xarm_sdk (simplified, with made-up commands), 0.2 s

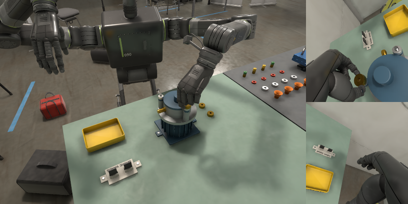R 435 -249 1130, 0 0 -100, 100 0 0, 96, tips 15 -12 123, 21 106 124, 4 106 125, -13 107 122, -28 104 102. L 560 128 980, 0 1 -100, -53 85 1, 12, tips 14 -28 124, 15 -66 126, 6 -44 69, -10 -40 61, -21 -40 54. Base. Camera 1037 -50 1417, -76 10 -65, 17 98 -5
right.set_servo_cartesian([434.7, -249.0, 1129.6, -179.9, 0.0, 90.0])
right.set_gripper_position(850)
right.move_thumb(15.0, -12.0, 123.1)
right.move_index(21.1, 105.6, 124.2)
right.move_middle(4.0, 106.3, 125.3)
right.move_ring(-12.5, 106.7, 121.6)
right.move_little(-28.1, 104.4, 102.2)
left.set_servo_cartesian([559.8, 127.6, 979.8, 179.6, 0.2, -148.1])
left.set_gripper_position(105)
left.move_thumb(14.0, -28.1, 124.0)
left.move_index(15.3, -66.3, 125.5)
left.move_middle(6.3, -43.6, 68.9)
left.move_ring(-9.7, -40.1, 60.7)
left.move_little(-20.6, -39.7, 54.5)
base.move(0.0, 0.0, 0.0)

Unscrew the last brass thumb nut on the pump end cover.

right.set_servo_cartesian([435.0, -249.1, 1129.5, -179.9, 0.0, 90.0])
right.move_thumb(14.9, -12.0, 123.1)
left.set_servo_cartesian([560.0, 127.4, 979.8, 180.3, 0.1, -123.1])
left.set_gripper_position(0)
left.move_thumb(16.5, -37.7, 122.0)
left.move_index(16.6, -55.7, 123.0)
left.move_middle(6.3, -43.6, 66.9)
left.move_ring(-9.8, -40.2, 58.7)
left.move_little(-20.0, -39.8, 54.1)
